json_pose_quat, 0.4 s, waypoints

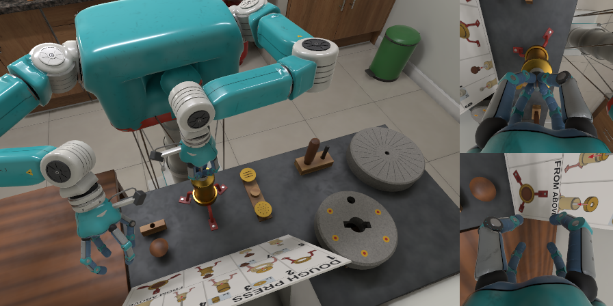R 516 -247 168, 57 4 -82, 54 -77 34, 58, tips 0 -36 123, 36 0 123, 0 36 123, -36 0 123. L 399 -22 186, 0 0 -100, -70 -71 0, 8, tips 0 11 121, 10 0 121, 0 -10 121, -11 0 121. Base. Camera 772 -101 769, -55 23 -81, 38 92 0
{"right": {"position": [0.516, -0.247, 0.168], "rotation": [0.084, 0.896, 0.327, 0.289], "gripper": 0.058, "thumb": [0.000, -0.036, 0.123], "index": [0.036, 0.000, 0.123], "middle": [0.000, 0.036, 0.123], "ring": [-0.036, 0.000, 0.123]}, "left": {"position": [0.399, -0.022, 0.186], "rotation": [0.001, 0.925, -0.380, -0.001], "gripper": 0.008, "thumb": [0.000, 0.011, 0.121], "index": [0.010, 0.000, 0.121], "middle": [0.000, -0.010, 0.121], "ring": [-0.011, 0.000, 0.121]}, "base": [0.000, 0.000, 0.000]}

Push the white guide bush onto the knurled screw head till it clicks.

{"right": {"thumb": [0.000, -0.035, 0.123]}, "left": {"position": [0.399, -0.022, 0.168], "rotation": [0.001, 0.925, -0.380, -0.002], "gripper": 0.019, "thumb": [0.000, 0.016, 0.123], "index": [0.017, 0.000, 0.124], "middle": [0.000, -0.017, 0.124], "ring": [-0.017, 0.000, 0.124]}}
